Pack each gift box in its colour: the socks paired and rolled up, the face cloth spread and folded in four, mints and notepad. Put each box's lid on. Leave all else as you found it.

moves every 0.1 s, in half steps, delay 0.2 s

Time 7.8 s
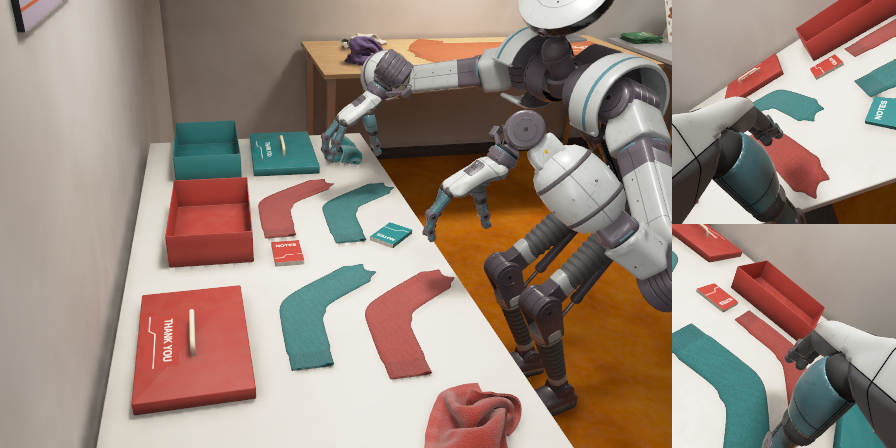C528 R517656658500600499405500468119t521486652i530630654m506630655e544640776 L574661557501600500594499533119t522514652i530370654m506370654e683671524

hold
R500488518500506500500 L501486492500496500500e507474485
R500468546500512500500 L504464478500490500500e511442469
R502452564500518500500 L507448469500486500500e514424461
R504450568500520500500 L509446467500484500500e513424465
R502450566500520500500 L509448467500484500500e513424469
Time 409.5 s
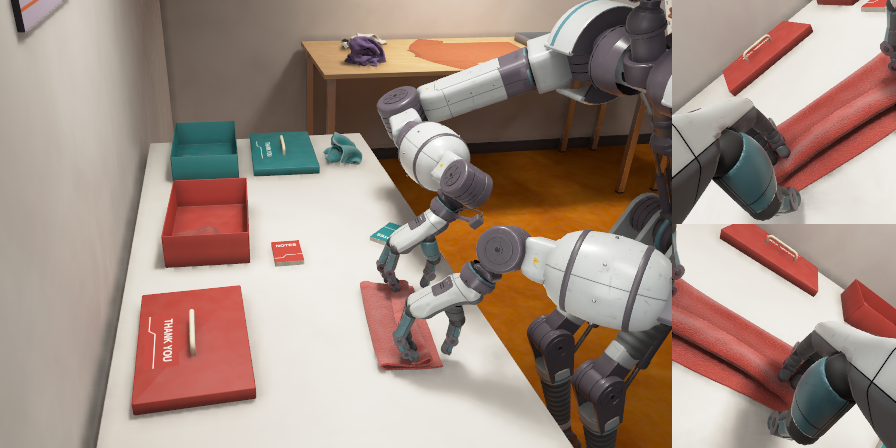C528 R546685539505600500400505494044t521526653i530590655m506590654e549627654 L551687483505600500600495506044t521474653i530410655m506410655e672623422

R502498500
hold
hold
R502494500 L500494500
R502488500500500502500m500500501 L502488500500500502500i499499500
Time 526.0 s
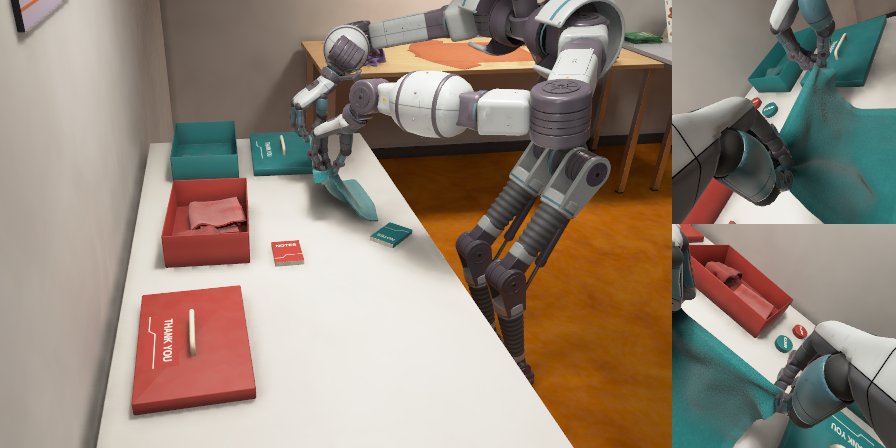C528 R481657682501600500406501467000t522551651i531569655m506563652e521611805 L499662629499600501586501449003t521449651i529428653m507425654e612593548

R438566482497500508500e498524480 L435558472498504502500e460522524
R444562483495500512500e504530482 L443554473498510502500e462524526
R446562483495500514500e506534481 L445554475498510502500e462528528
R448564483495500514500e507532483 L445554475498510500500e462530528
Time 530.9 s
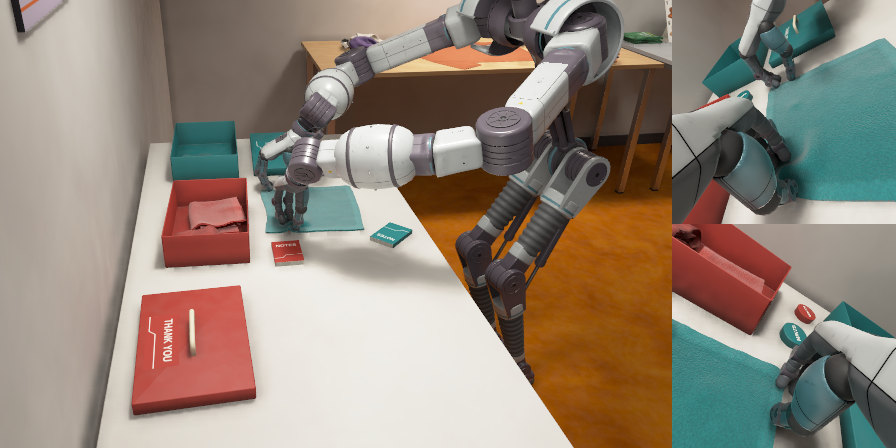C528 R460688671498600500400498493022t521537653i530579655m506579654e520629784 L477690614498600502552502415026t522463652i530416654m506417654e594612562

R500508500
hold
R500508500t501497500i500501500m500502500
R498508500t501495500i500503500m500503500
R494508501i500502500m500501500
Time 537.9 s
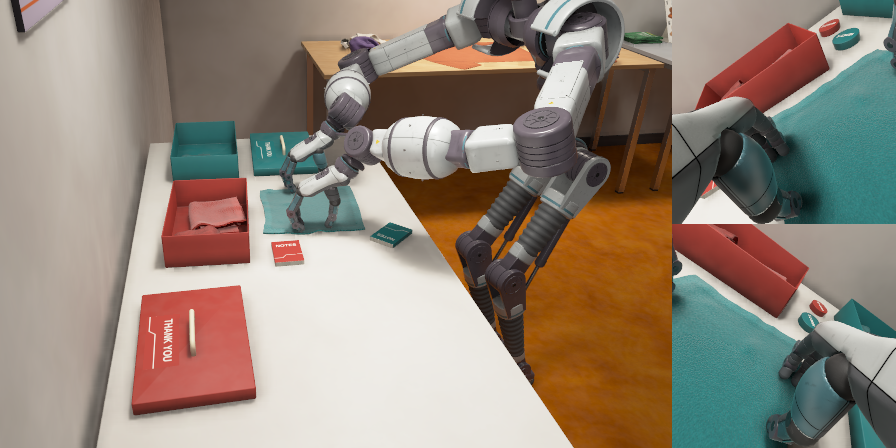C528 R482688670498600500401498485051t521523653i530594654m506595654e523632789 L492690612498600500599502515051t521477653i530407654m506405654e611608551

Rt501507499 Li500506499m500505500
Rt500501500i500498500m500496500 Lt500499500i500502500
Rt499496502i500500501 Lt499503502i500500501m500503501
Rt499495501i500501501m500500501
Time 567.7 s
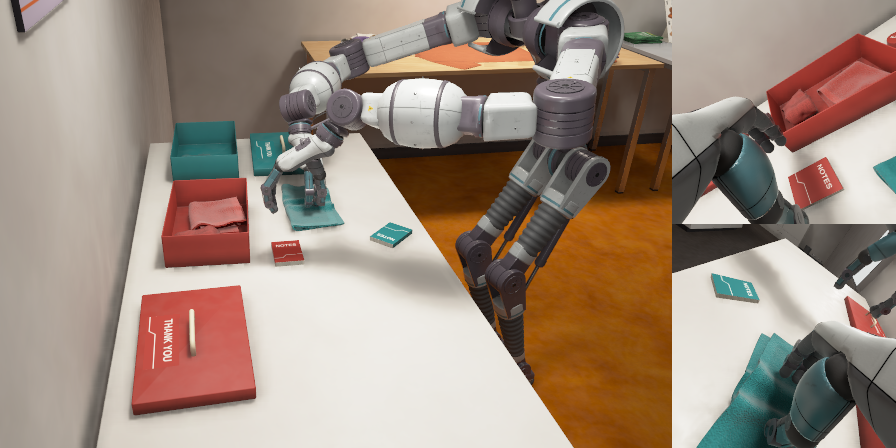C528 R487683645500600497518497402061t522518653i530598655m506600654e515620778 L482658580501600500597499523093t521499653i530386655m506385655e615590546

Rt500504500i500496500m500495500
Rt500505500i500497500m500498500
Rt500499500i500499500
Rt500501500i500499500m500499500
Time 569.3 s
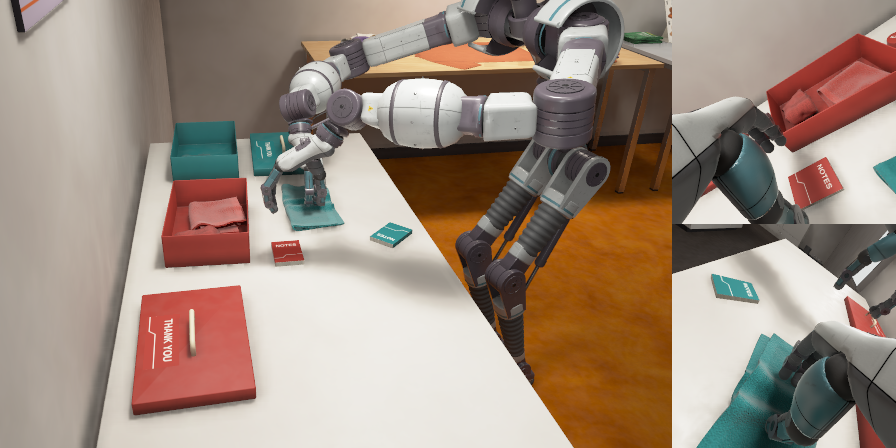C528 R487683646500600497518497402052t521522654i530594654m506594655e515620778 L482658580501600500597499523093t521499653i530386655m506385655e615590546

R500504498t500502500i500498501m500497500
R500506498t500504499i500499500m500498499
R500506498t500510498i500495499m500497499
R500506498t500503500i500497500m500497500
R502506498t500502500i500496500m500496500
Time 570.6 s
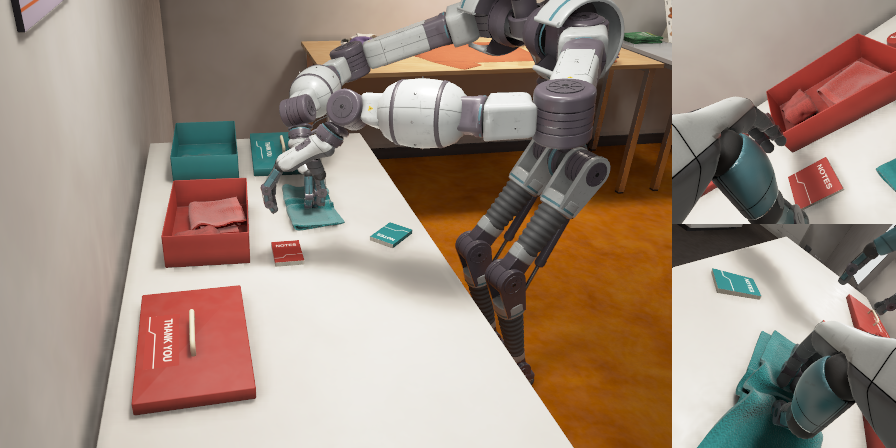C528 R487687645500600497518497402019t522542650i530580653m506584653e515622777 L482658580501600500597499523093t521499653i530386655m506385655e615590546

Ri500501501m500499501
R500506500
Rt500496501i500502501m500500501
Rt500493501i500503500m500501500
Rt499492502i500504501m500502501
Ri500504501
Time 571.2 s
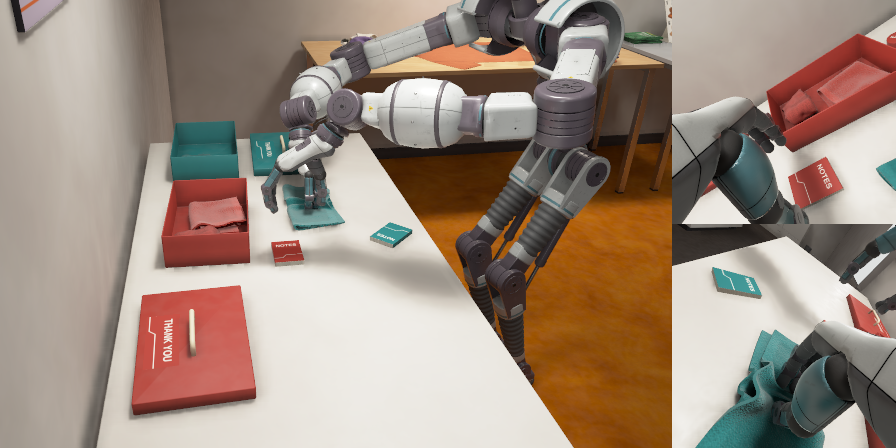C528 R487687645500600496518497402022t522539652i529580654m506582654e515623777 L482658580501600500597499523093t521499653i530386655m506385655e615590546

Rt499493501i500504501m500503501
Rt500498500i501500500m500499500
Rm500499500
Rt500501500i500499500
Rt500500501
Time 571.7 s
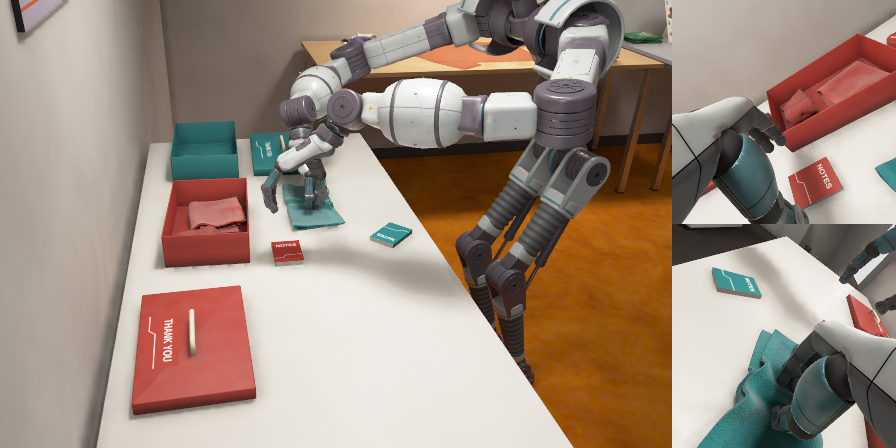C528 R487687645500600497518497402029t521533653i530583654m506583654e515623777 L482658580501600500597499523093t521499653i530386655m506385655e615590546

Rt501507499i500496499m500498499
Rt501514497i500491498m500495499
Rt502519495i500488497m500493498
hold
Rt501510497i500493498m500496499
Ri500494499m500496500
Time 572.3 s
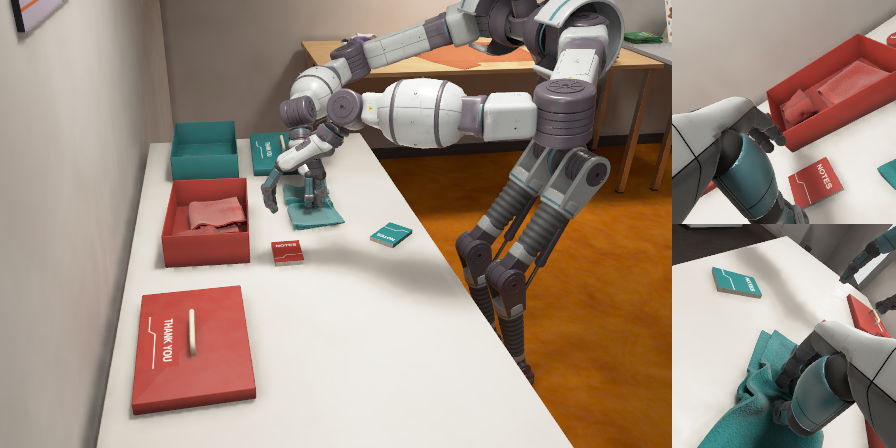C528 R487687645500600497518497402013t522544651i530576653m506579653e515623777 L482658580501600500597499523093t521499653i530386655m506385655e615590546

Rt501508498i500493499
Rt501509497i499493498m500496499
Rt501510497i499492498m500496499
hold
Rt501509498i500493498
Rt501508498
R500500502t500504499i500496499m500499500
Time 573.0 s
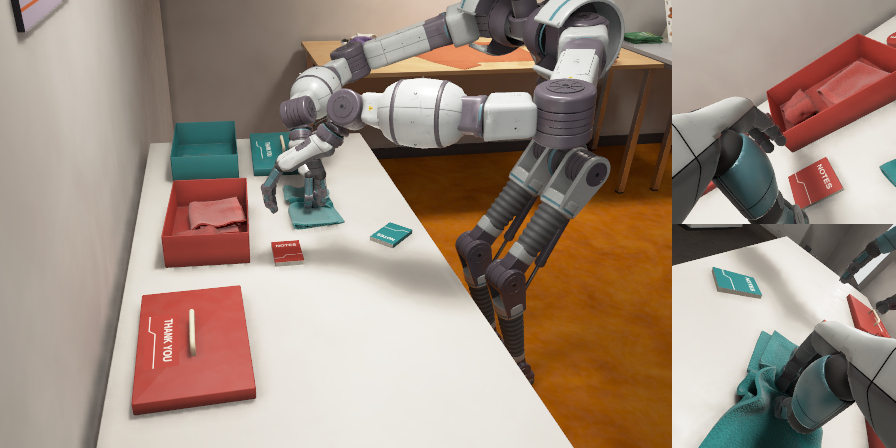C528 R487687645500600496518497402006t522547651i529573653m506574653e516623777 L482658580501600500597499523093t521499653i530386655m506385655e615590546

R500496502t499497501i500501500m500502501
R500492502t499491502i500505501m500505501
R500488502m500504501
Rt500489502i500507501m500506501
R500496500t500493500
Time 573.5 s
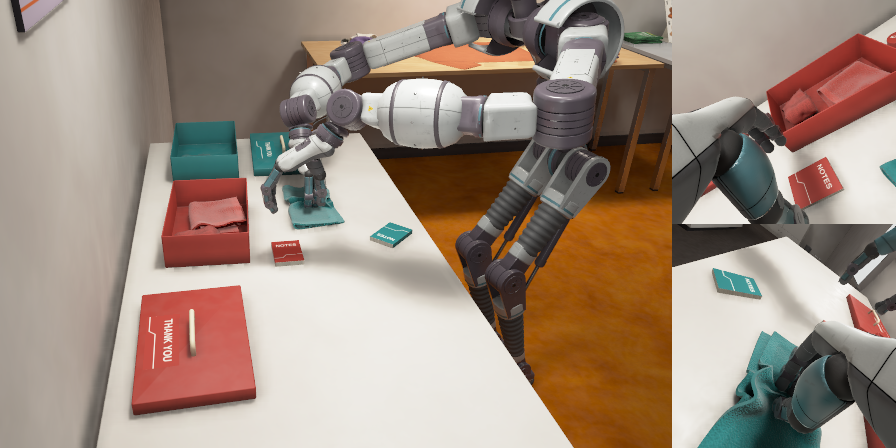C528 R487686645500600497518497402012t522544652i530575654m506576654e515622777 L482658580501600500597499523093t521499653i530386655m506385655e615590546

Rt500496500
hold
hold
Rt500499500i500501500m500501500
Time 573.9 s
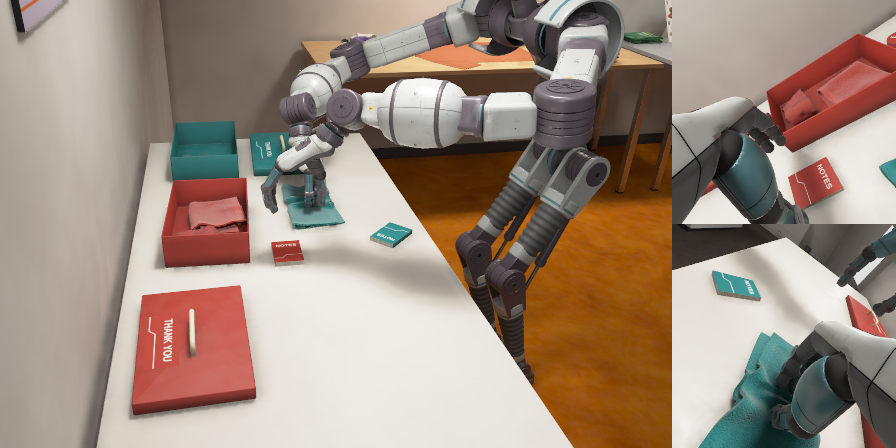C528 R487685645500600497518497402028t521534653i530582655m506582655e515622778 L482658580501600500597499523093t521499653i530386655m506385655e615590546

Rt500497500i500504500m500504500
hold
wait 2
Rt500496500i500503500m500503500
hold
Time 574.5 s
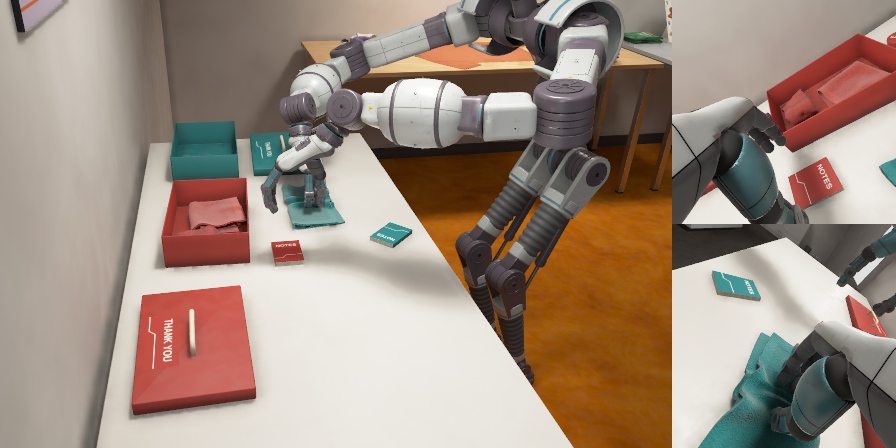C528 R487685645500600497518497402034t521531653i530586655m506586655e515622778 L482658580501600500597499523093t521499653i530386655m506385655e615590546

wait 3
Ri500501500m500501500
Rt500496500i500504500m500504500
hold
hold
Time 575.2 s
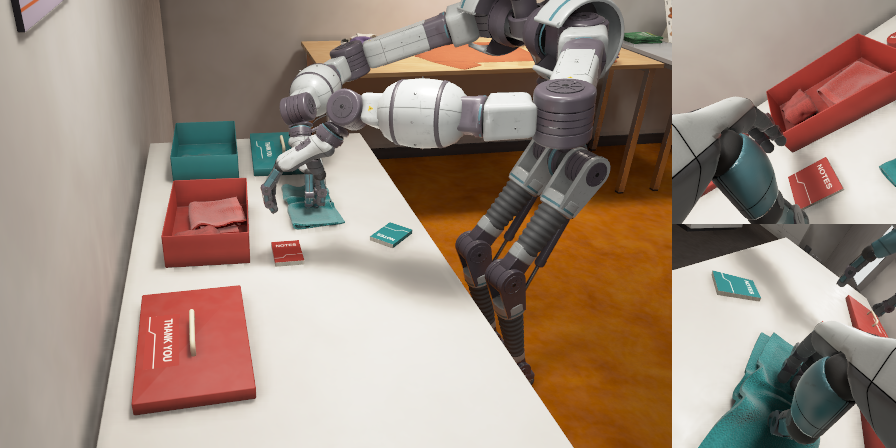C528 R487685645500600497518497402041t521527653i530589655m506589655e515622778 L482658580501600500597499523093t521499653i530386655m506385655e615590546

hold
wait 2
Rt501497500i500503499m500503499
hold
Ri500503500m500503500
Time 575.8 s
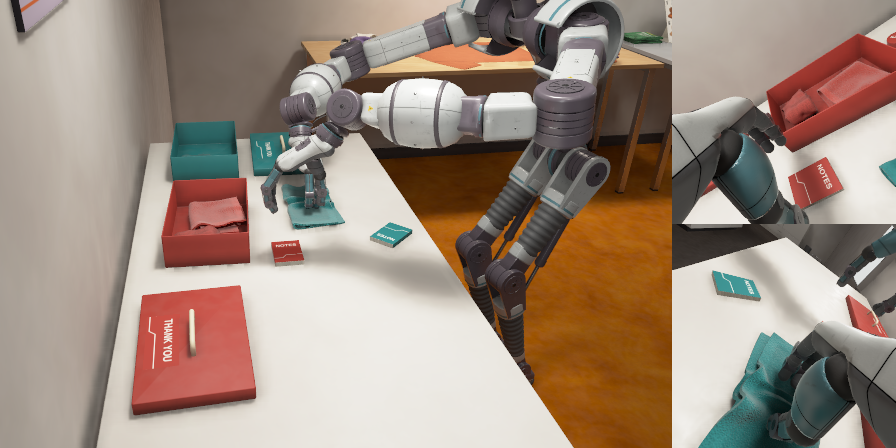C528 R487685645500600497518497402049t521524653i530592655m506592655e515622778 L482658580501600500597499523093t521499653i530386655m506385655e615590546

hold
Rt500499500
hold
R500504500
R500508500
R500510500
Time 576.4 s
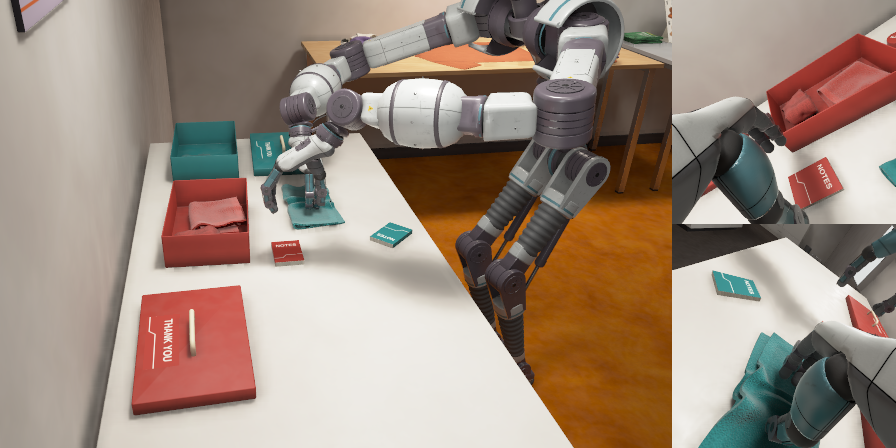C528 R487685645500600497518497402055t522521653i530596655m506596655e515622778 L482658580501600500597499523093t521499653i530386655m506385655e615590546

R500508500
R502510500
R502510500
R500508500
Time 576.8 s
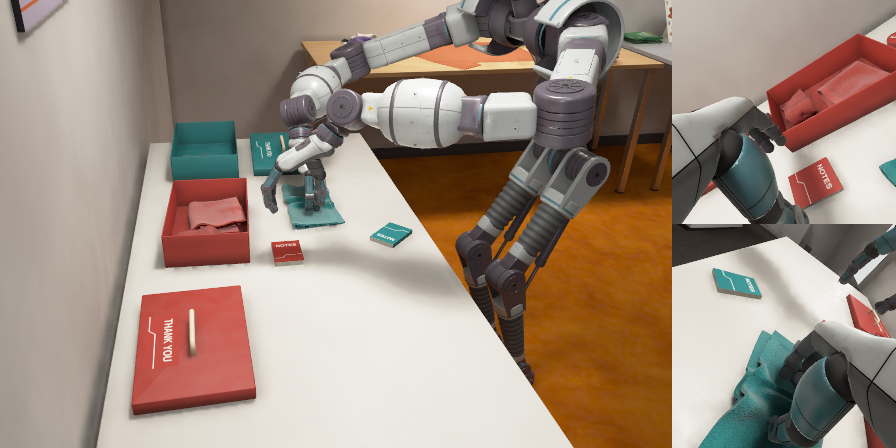C528 R487687645500600497518497402055t522521653i530596655m506596655e516623777 L482658580501600500597499523093t521499653i530386655m506385655e615590546

R500508500t500507500i500495500m500498500
Rt501514498i500491499m500495499
Rt501520497i500487498m500493499
Rt501518497i500488498m500493499
Rm500494499
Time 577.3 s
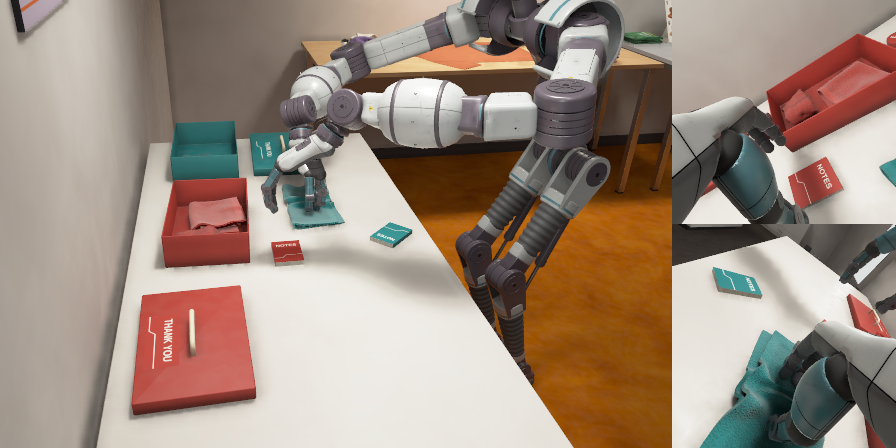C528 R487687645500600497518497402048t521525653i530592655m506594654e516623777 L482658580501600500597499523093t521499653i530386655m506385655e615590546

Rt501507499i500494499m500494499
Rt500502500i500497500m500496500
Rt500502500i500497500m500496500
Rt500500501m500498501
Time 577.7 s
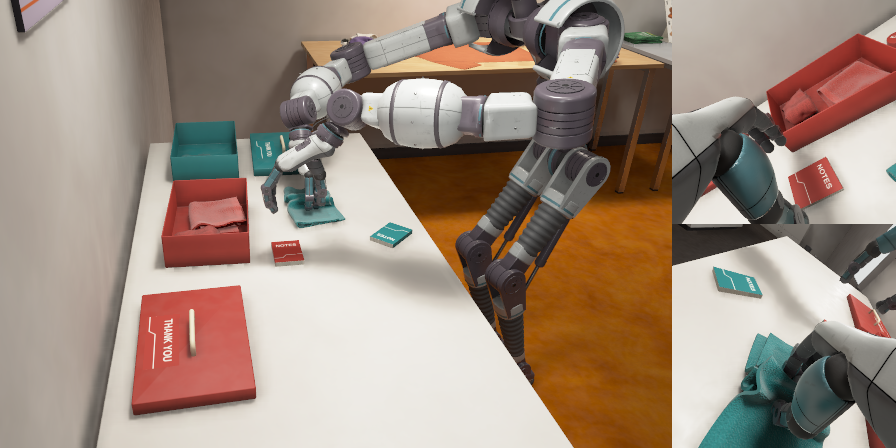C528 R487688645500600497518497402022t522541650i530581653m506586653e516623777 L482658580501600500597499523093t521499653i530386655m506385655e615590546

Rt500505499i500495499m500496500
Rt500504499
Rt500502500i500497500
Rt500498501i500500501m500499501
Rt500496502i500501501m500500501
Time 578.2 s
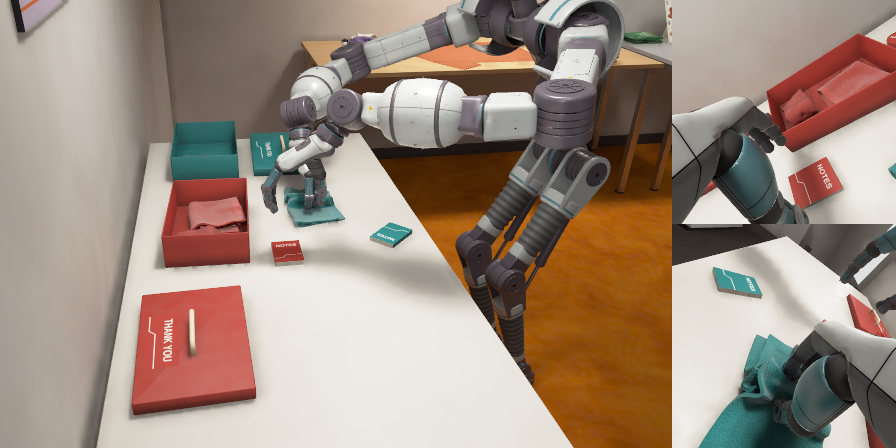C528 R487688645500600496518497402016t522543650i530578653m506581653e516623777 L482658580501600500597499523093t521499653i530386655m506385655e615590546

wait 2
Rt499497501
hold
Rt500501500i500499500m500498500
Rt501507498i500495499m500496499
Rt501514496i500491498m500494499
Rt501514496i500491498
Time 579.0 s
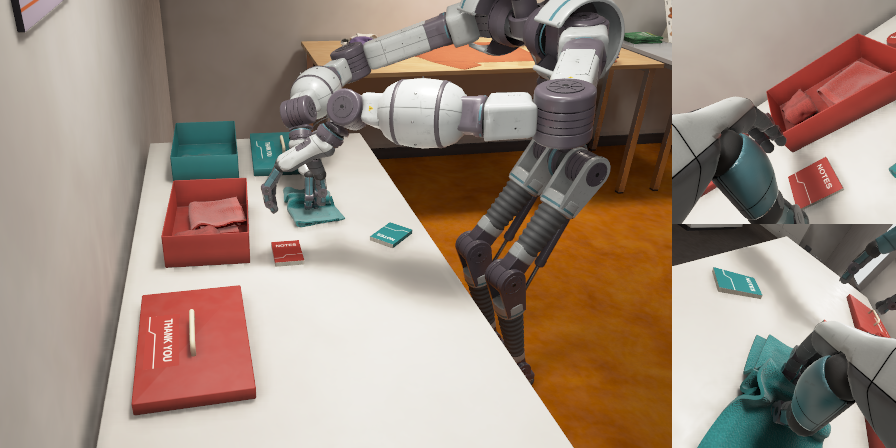C528 R487687645500600497518497402018t522541652i530578654m506580654e516623777 L482658580501600500597499523093t521499653i530386655m506385655e615590546

Ri500492498m500496499
Rt501511497i500491498m501496499
Rt501512497
Rt501512496i500491497m500496499
Rt501513496i499490497m500495499
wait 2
Ri500490497
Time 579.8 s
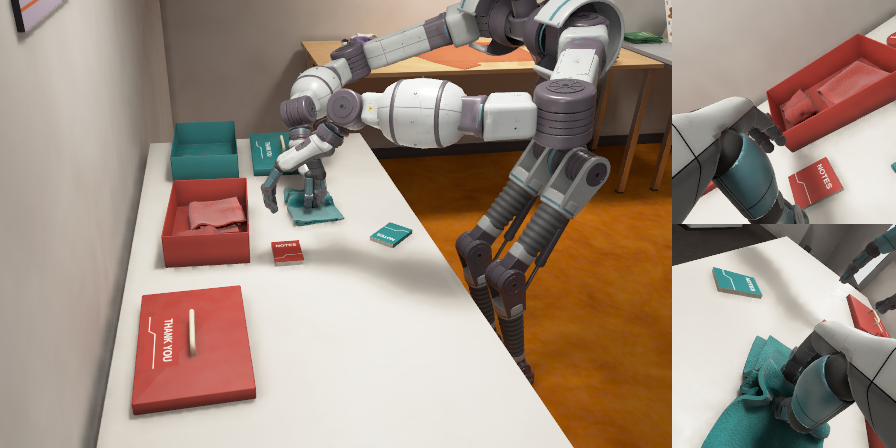C528 R487687645500600496518497402009t522545652i529574654m506575653e516623777 L482658580501600500597499523093t521499653i530386655m506385655e615590546

Rt501514496
hold
Ri500489497m500495499
R500500500
R500486500t501514495m500494498e494486501
R500474500t501515495i500488496
R500466500
R500460500
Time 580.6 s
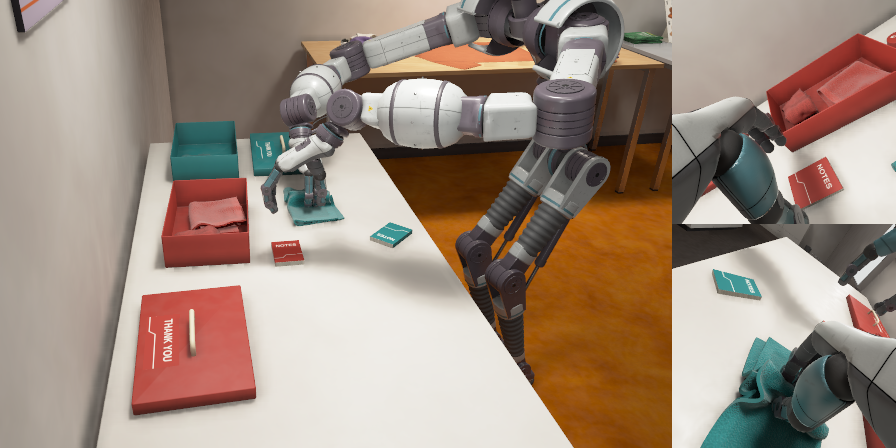C528 R487685645500600497518497402008t522545652i530574654m506574654e515622777 L482658580501600500597499523093t521499653i530386655m506385655e615591546

R498450500
R498444500
R500444500
R498440502502504498500e491466507
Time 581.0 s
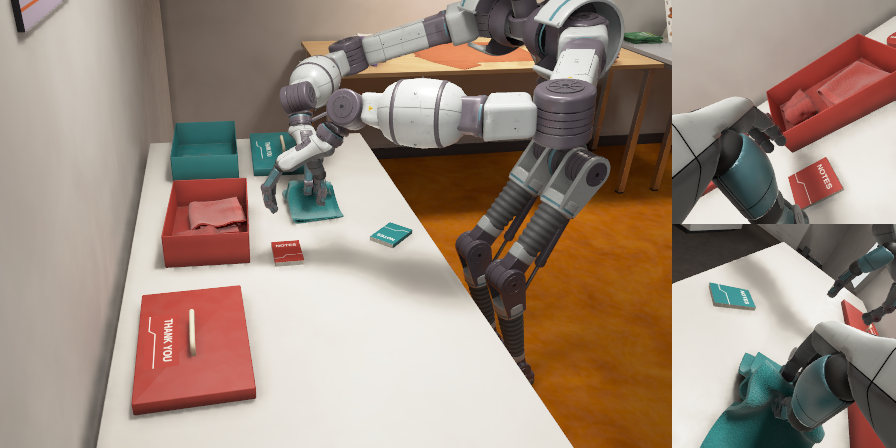C528 R487676645500600496518497402008t522545652i530574654m506574654e514618778 L482658580501600500597499523093t521499653i530386655m506385655e615590546

R495432507500512498500e489460515
R491424509500520500500
R491428509500522500500
R493442507500516500500
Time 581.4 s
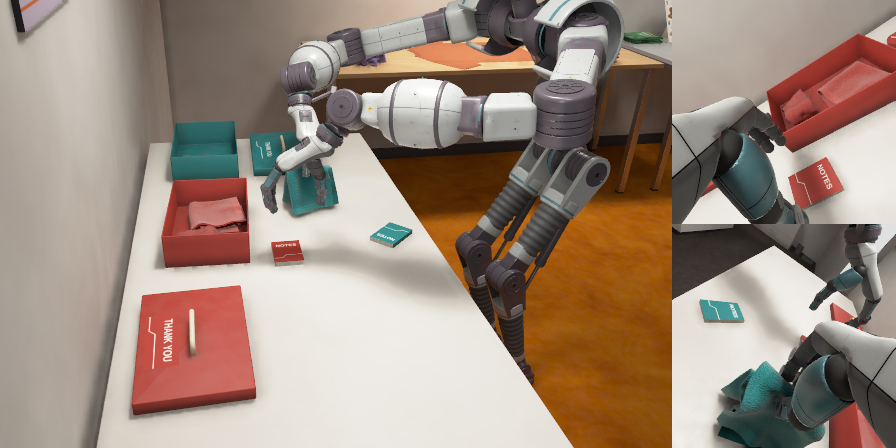C528 R486662646500600497512497401008t522545652i530574654m506574654e512611780 L482658580501600500597499523093t521499653i530386655m506385655e615591546

R496472502
hold
R500502500500500500500
hold
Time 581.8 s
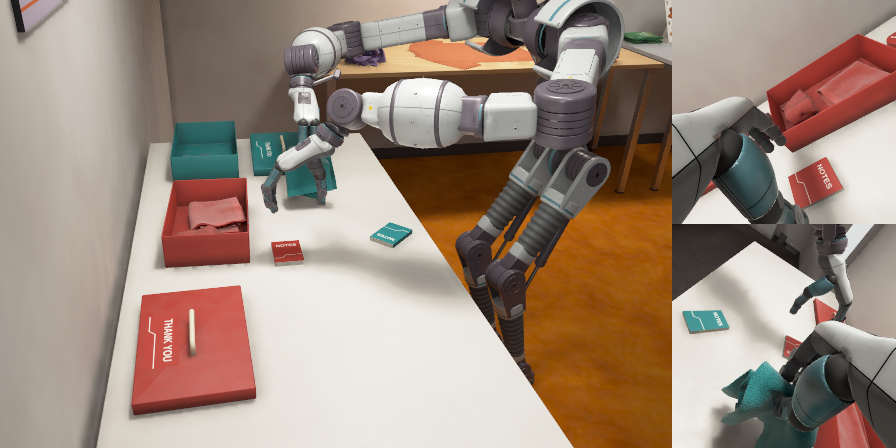C528 R485652647500600497502497400008t521545652i530573654m506574654e511606783 L482658580501600500597499523093t521499653i530386655m506385655e615591546

hold
R500500500
hold
hold
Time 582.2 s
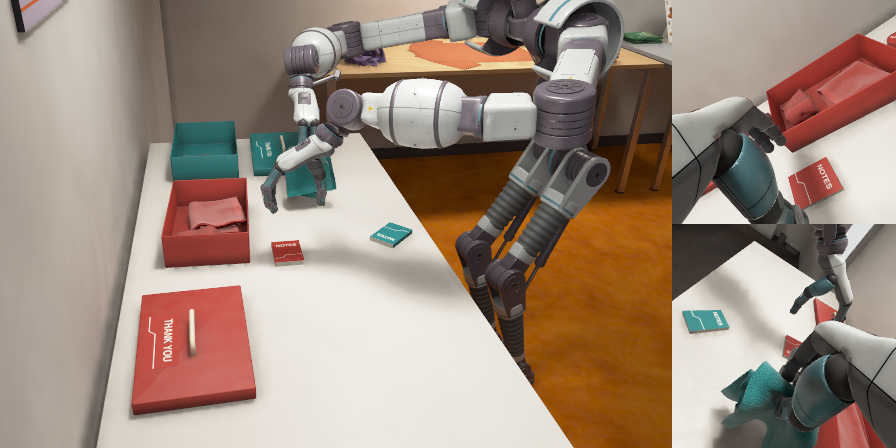C528 R485652647500600497502497400008t521545652i530573654m506574654e511606783 L482658580501600500597499523093t521499653i530386655m506385655e615591546

hold
hold
hold
hold
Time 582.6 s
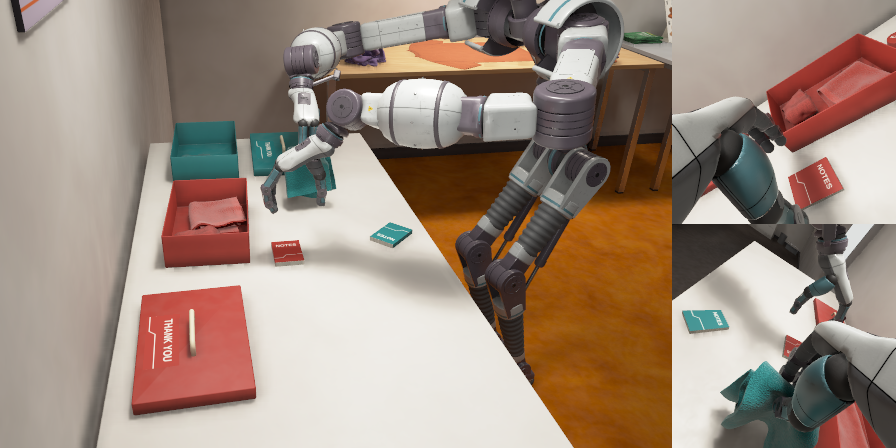C528 R485652647500600497502497400008t521545652i530573654m506574654e511606783 L482658580501600500597499523093t521499653i530386655m506385655e615591546

hold
hold
hold
hold
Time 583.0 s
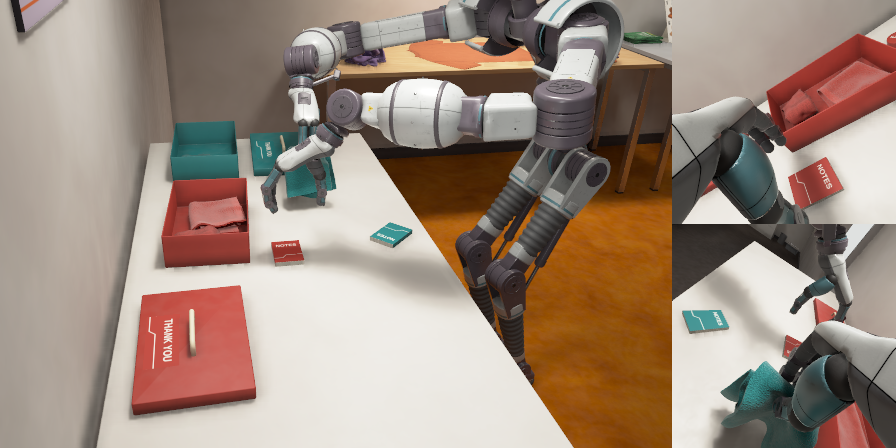C528 R485652647500600497502497400008t521545652i530573654m506574654e511606783 L482658580501600500597499523093t521499653i530386655m506385655e615591546

hold
hold
hold
hold
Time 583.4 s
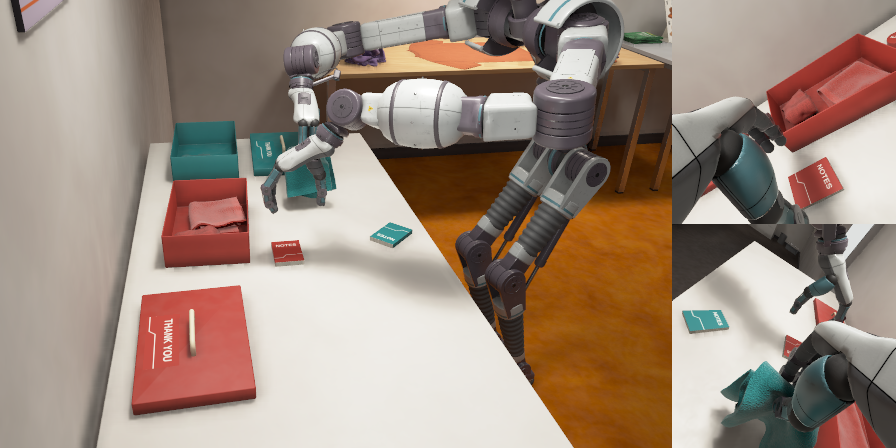C528 R485652647500600497502497400008t521545652i530573654m506574654e511606783 L482658580501600500597499523093t521499653i530386655m506385655e615591546

hold
hold
hold
hold
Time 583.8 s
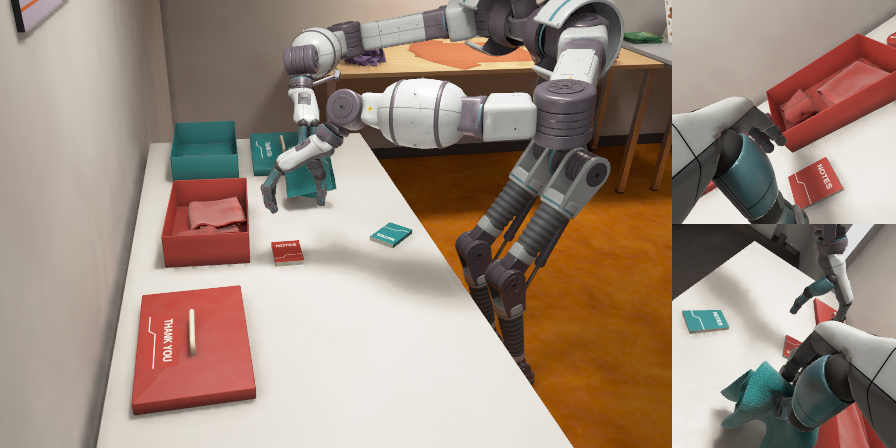C528 R485652647500600497502497400008t521545652i530573654m506574654e511606783 L482658580501600500597499523093t521499653i530386655m506385655e615591546

hold
hold
hold
hold
hold
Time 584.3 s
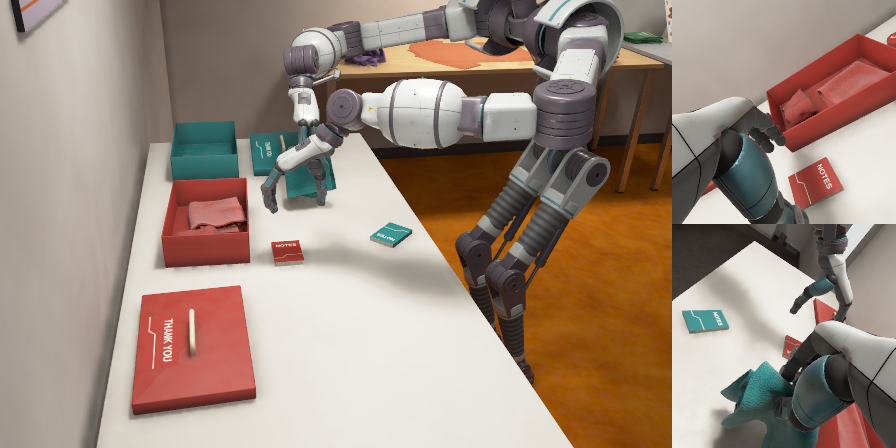C528 R485652647500600497502497400008t521545652i530573654m506574654e511606783 L482658580501600500597499523093t521499653i530386655m506385655e615591546

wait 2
R490490521500510500500
R482480540498520500500
R477474550496524500500e513482557
R479478550496524500500e513480553
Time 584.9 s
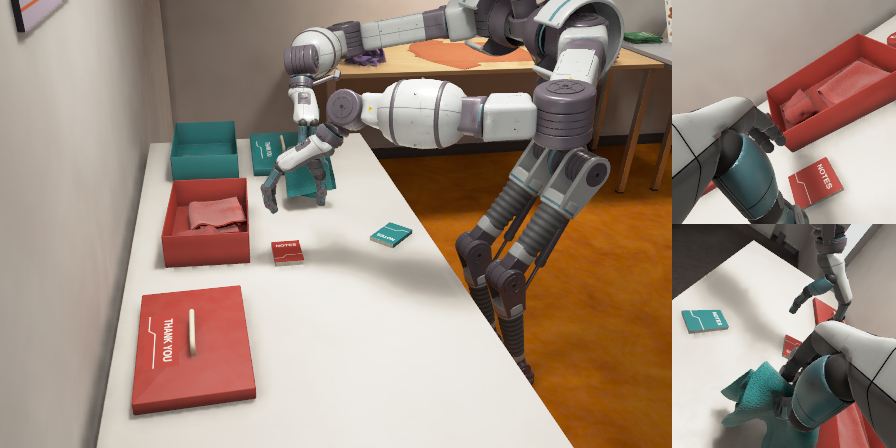C528 R485652649500600497499497400008t521545652i530573654m506574654e511605785 L482658579501600500597499523093t521499653i530386655m506385655e615591546

R479476550498522500500i499489496
R478480548498522500500
R476476546498524502500
R476478548498524502500t503515495
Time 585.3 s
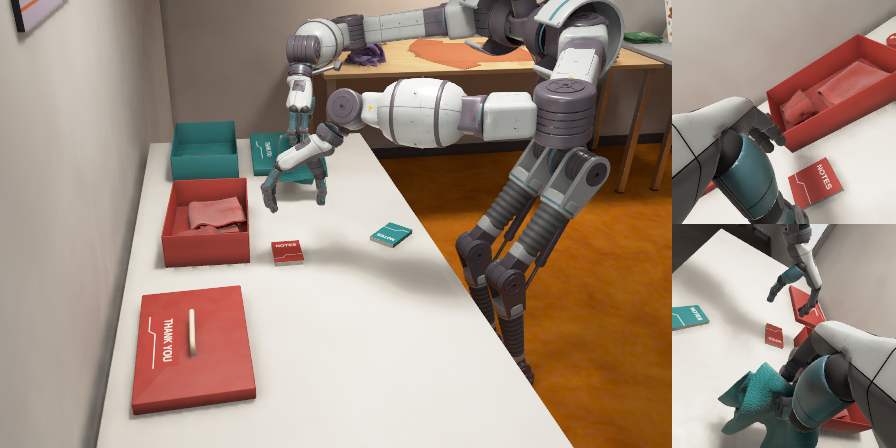C528 R480646660499600494482494402008t520546652i530573654m506574654e514602796 L482658580501600500597499523093t521499653i530386655m506385655e615591546

R473484557496524502500
R472492563496524502500
R470496567496524502500e527490556
R470496567496524502500e529488558
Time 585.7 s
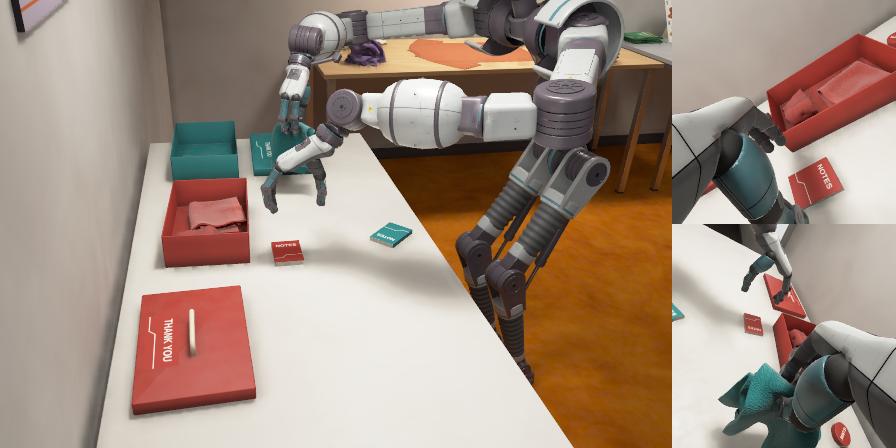C528 R473642672496600492463491408008t519546652i530573654m506574654e520600810 L482658580501600500597499523093t521499653i530386655m506385655e615591546

R470496565496526504500e529492552
R470496565496526504500e528492548
R470494565496524504500
R470494565496524504500
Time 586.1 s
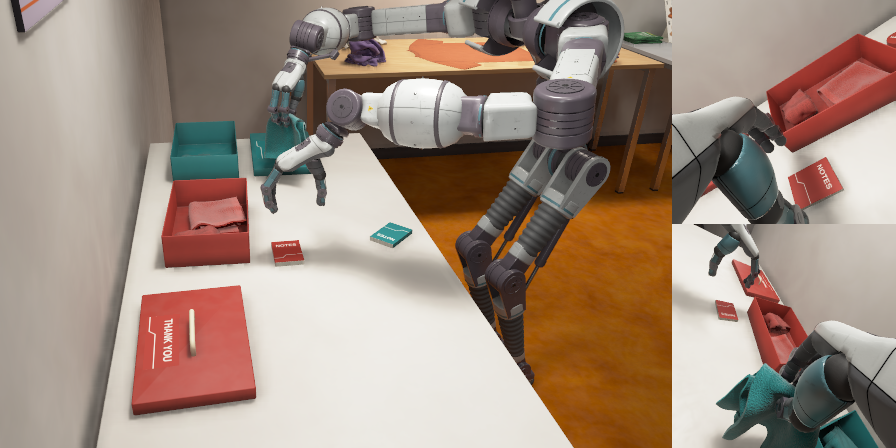C528 R467641687492599490446488417007t518546652i530573654m506574654e526598821 L482658580501600500597499523093t521499653i530386655m506385655e615591546

R470496565496526502500
R468496565496526502500
R470496565496526504500
R472496565496524504500
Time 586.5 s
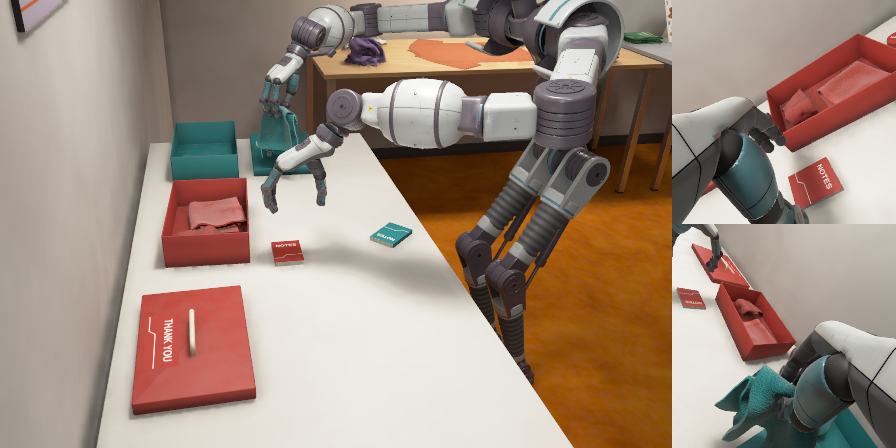C528 R461640699489599489434484427007t517546652i530573654m506574654e531597828 L482658580501600500597499523093t521499653i530386655m506385655e615591546

R470494565496524504500e527488534
R470496565496526504500
R471498561497524506500
R473504559499522506500
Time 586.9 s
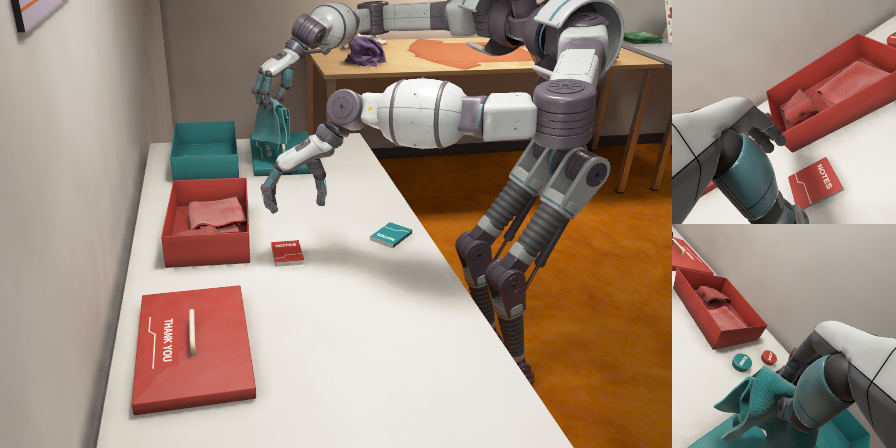C528 R453639715484598488420480443007t517546651i530572654m506575654e539595838 L482658580501600500597499523093t521499653i530386655m506385655e615591546

R473506557499520506500
R473504557497520508500
R475504557497522508500
R475504559499522508500
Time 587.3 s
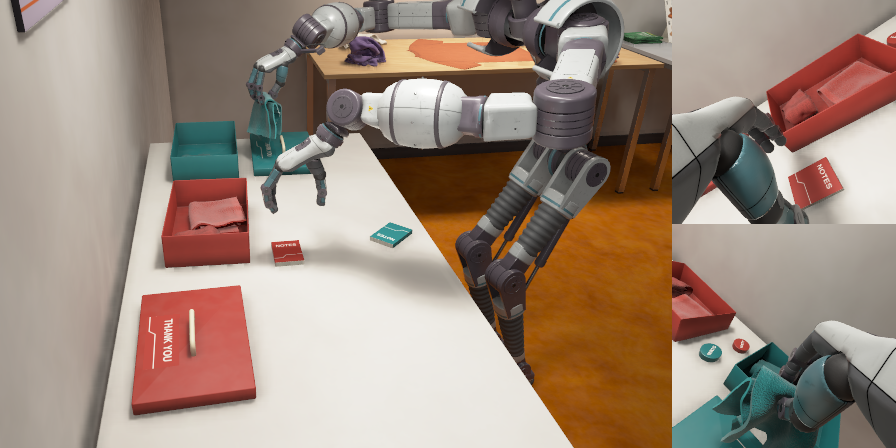C528 R447639728478597489413475457007t516546651i530572654m506574654e544595843 L482658580501600500597499523093t521499653i530386655m506385655e615591546

R473504557499520508500e518492516
R473504557499520508500
R473504557497520506500
R475504553497520506500
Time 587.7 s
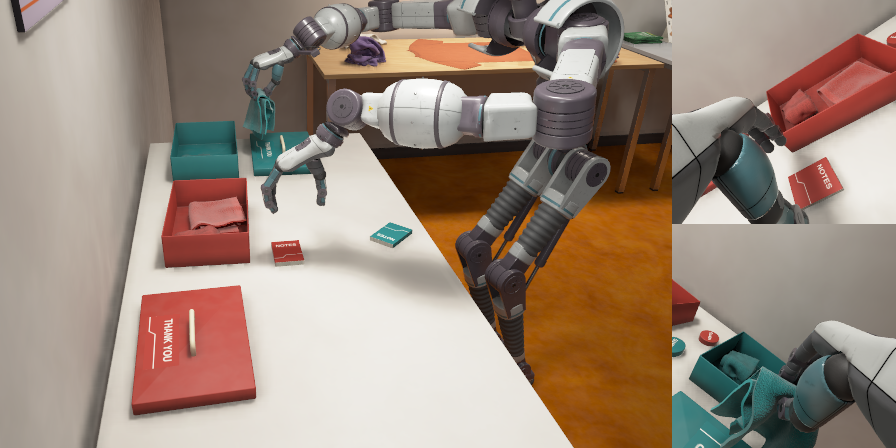C528 R442640739471595491410470470006t516546651i530572654m506574654e548594846 L482658580501600500597499523093t521499653i530386655m506385655e615591546

R485502534
R495500511500504502500
hold
hold
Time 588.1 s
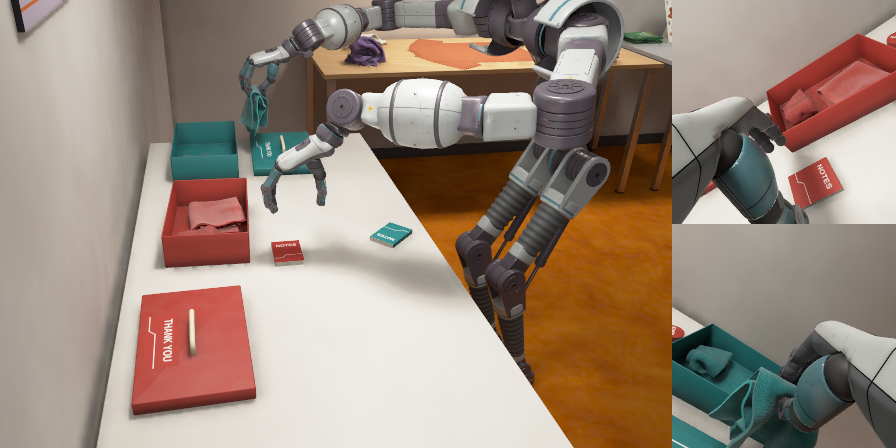C528 R437640750467594493408466482006t516547651i530572654m506574654e551594849 L482658580501600500597499523093t521499653i530386655m506385655e615591546

hold
hold
R500500500500502500500
hold
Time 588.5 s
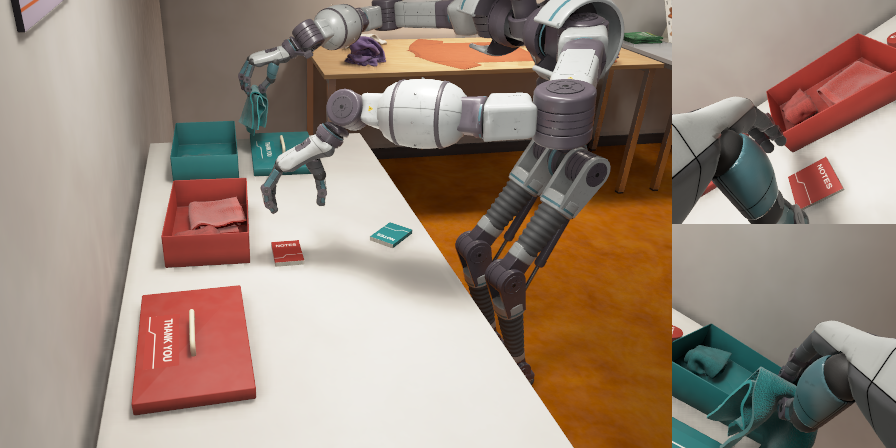C528 R436640750466594493408466482006t516547651i530572654m506574654e551594849 L482658580501600500597499523093t521499653i530386655m506385655e615591546

hold
hold
hold
hold
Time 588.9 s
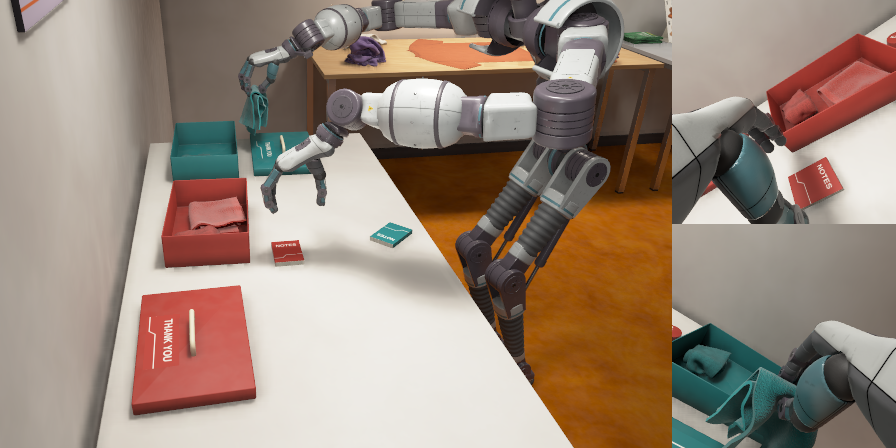C528 R436640750466594493408466482006t516547651i530571654m506574654e550594849 L482658580501600500597499523093t521499653i530386655m506385655e615591546

hold
hold
hold
hold
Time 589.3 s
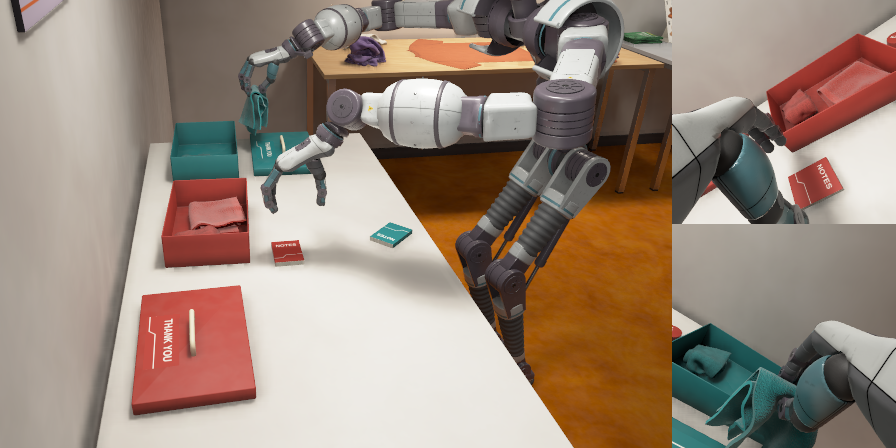C528 R436640750466594493408466482006t516547651i530571654m506574654e550594849 L482658580501600500597499523093t521499653i530386655m506385655e615591546

hold
hold
hold
hold
